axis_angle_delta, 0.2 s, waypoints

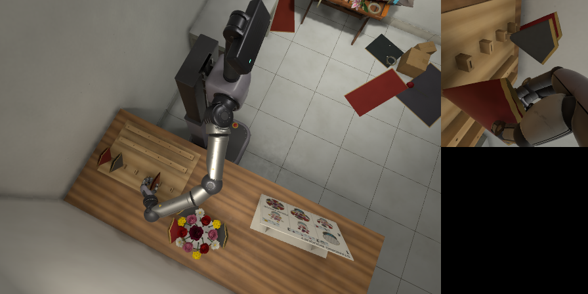R -110 -527 143, 1 69 -73, -100 -1 -1, 20, tips 13 23 104, 18 55 105, 4 55 105, -10 55 102. Base. Camera 231 -488 1427, -9 21 -97, 90 44 1

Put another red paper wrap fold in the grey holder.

position: 0.0 0.0 0.0; rotation: 0.72 -0.67 0.15 0.1; gripper: 1.3; thumb: -0.1 0.3 0.0; index: 0.0 -0.6 0.0; middle: 0.0 -0.4 0.0; ring: 0.0 -0.5 0.0
base: 0.0 0.0 0.0
